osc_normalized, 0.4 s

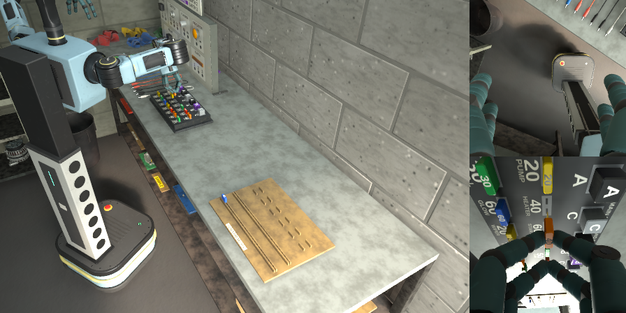R 463 -197 954, -18 -41 -89, 87 -49 5, 1, tips 19 -7 130, 19 10 131, -19 5 130, -19 -4 130. L 402 271 1261, 0 0 -100, 0 -100 0, 112, tips 19 66 131, 19 -66 131, -19 -66 131, -19 66 131. Base. Camera -776 -1250 1828, 68 39 -63, 50 -86 1

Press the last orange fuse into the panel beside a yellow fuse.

[-0.004, -0.003, -0.066, 0.000, 0.000, 0.000, 1.00, 0.000, 0.000, 0.000, 0.000, 0.000, 0.000, 0.000, 0.000, 0.000, 0.000, 0.000, 0.000, 0.000, 0.000, 0.000, 0.000, 0.000, 0.000, -1.00, 0.000, 0.000, 0.000, 0.000, 0.000, 0.000, 0.000, 0.000, 0.000, 0.000, 0.000, 0.000, 0.000, 0.000, 0.000]
